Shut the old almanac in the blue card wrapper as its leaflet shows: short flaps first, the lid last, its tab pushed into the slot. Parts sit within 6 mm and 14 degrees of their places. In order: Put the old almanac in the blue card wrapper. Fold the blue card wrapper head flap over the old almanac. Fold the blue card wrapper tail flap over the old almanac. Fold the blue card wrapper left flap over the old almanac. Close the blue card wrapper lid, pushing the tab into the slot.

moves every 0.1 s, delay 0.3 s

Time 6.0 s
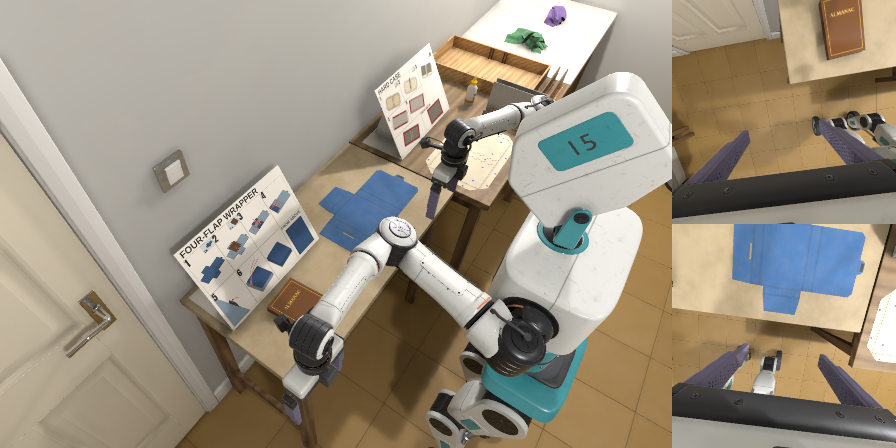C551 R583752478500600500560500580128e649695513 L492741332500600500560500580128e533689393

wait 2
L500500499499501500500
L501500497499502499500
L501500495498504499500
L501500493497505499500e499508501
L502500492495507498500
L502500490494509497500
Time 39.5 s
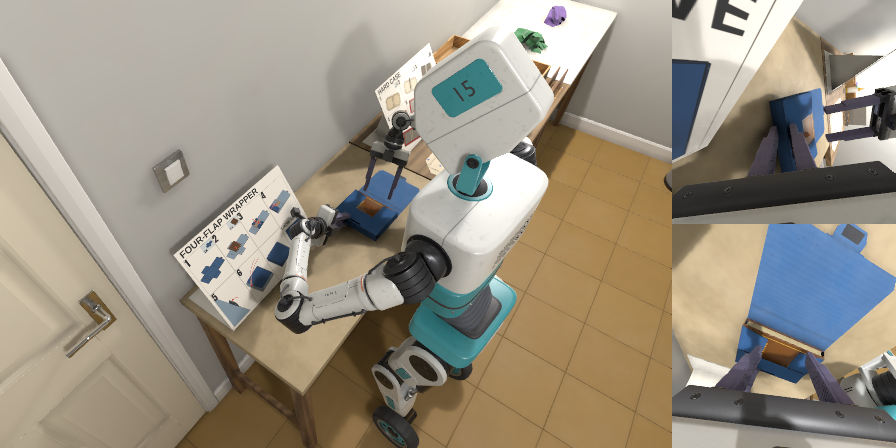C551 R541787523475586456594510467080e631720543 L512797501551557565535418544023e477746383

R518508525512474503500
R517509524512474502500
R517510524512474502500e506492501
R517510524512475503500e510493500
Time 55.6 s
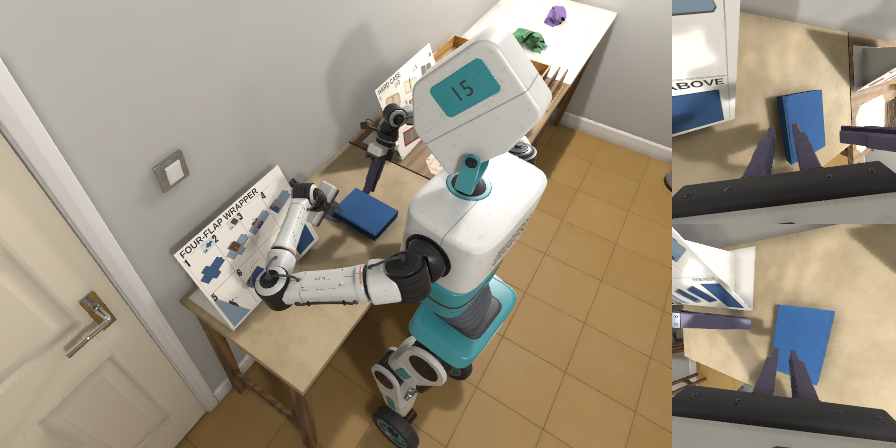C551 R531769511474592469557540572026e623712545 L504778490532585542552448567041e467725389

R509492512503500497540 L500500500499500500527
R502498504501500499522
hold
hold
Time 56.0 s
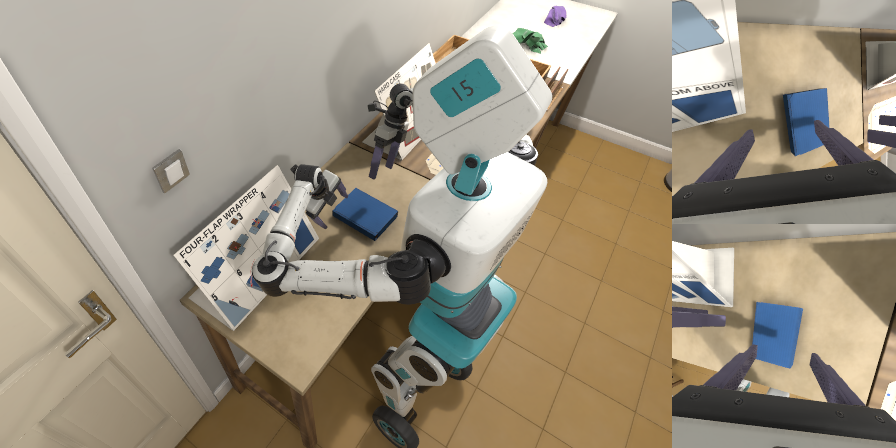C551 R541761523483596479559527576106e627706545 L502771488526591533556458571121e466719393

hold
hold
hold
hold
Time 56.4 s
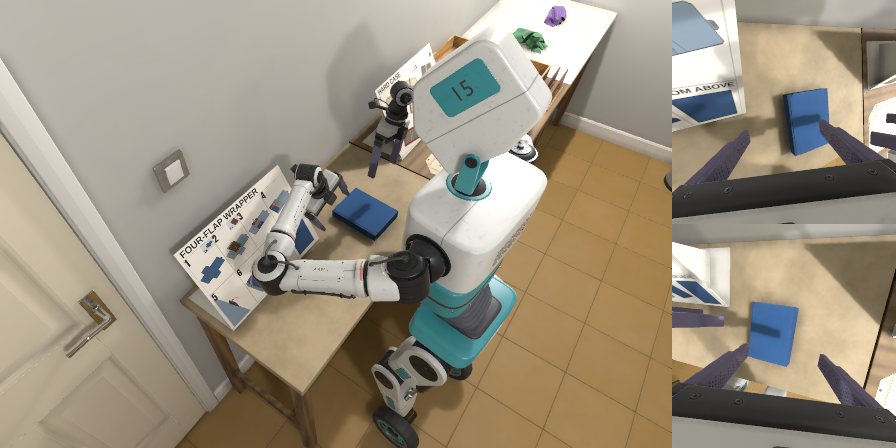C551 R542760524484597480560526576128e627705545 L502771488525591533556458572128e466718393

hold
hold
hold
hold
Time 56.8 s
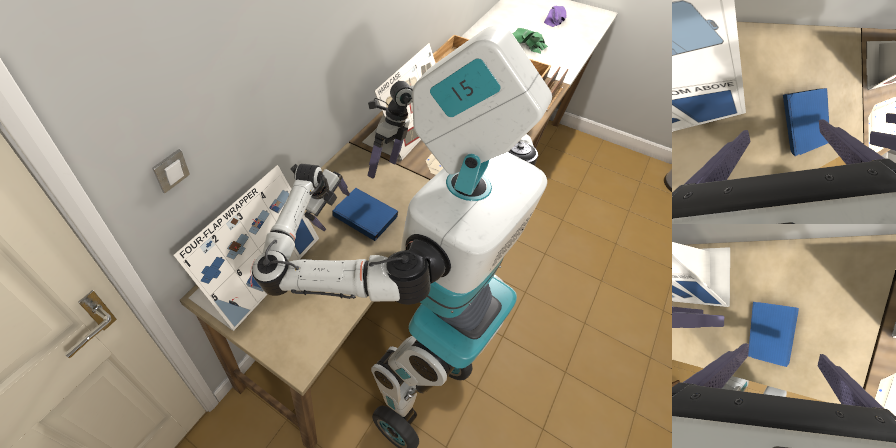C551 R542760524484597480560526576128e627705545 L502771488526591533556458572128e466719393

hold
hold
hold
hold
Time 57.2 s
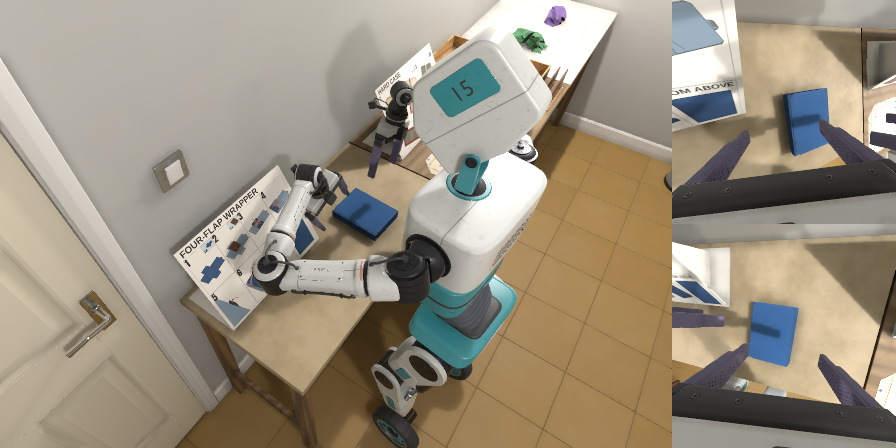C551 R542760524484597480560526576128e627705545 L502771488526591533556458572128e466719393

done
